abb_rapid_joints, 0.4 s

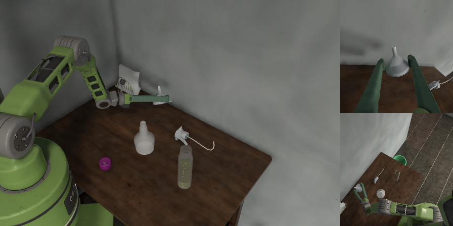R joints -68 77 85 -122 64 -47, 578 615 124, 92 26 -27, 37 -78 50, 92. Torso joints 106. Camera 489 -709 1170, 8 75 -66, 99 -10 0
MoveAbsJ [-68.1,77.1,84.9,-122.1,63.7,-47.2], vmax, fine, tool0;
g_MoveTo 92.4;
Set_torso [105.9];

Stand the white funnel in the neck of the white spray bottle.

MoveAbsJ [-70.1,71.6,92.0,-115.3,66.3,-65.0], vmax, fine, tool0;
g_MoveTo 88.0;
